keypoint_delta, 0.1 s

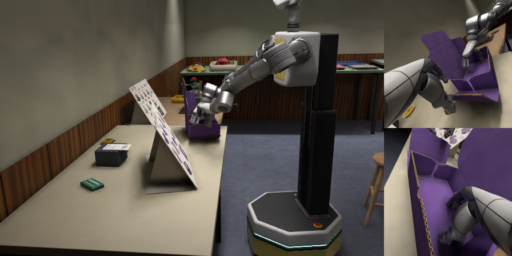R 36 587 2048, -1 100 0, -64 -1 -77, 75, tips 11 5 134, 25 97 135, 6 97 135, -11 97 131. L 46 485 1791, -23 90 38, 55 44 -71, 20, tips 16 -25 122, 17 -77 123, 6 -47 80, -10 -44 71. Base. Camera 1385, -1 28 96, 100 3 0

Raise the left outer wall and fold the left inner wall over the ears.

R499514501501499497507500504t501508501i500501500m501509502r500500500 L491483527509503491512511486t501498499i500499500m500500500r500500501 B500500500
